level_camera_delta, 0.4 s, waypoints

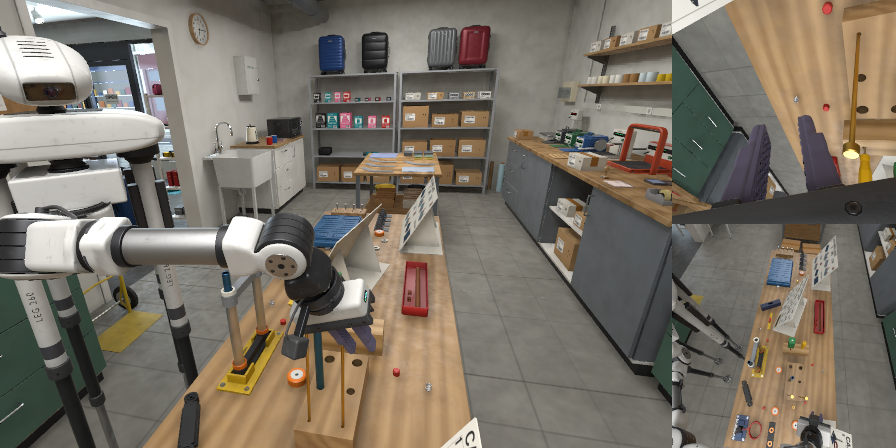R 27 370 450, 42 87 25, -89 35 29, 24. Base. Camera 685, -1 35 94, 100 3 0

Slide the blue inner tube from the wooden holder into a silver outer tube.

R490489527473460485500 B500500500
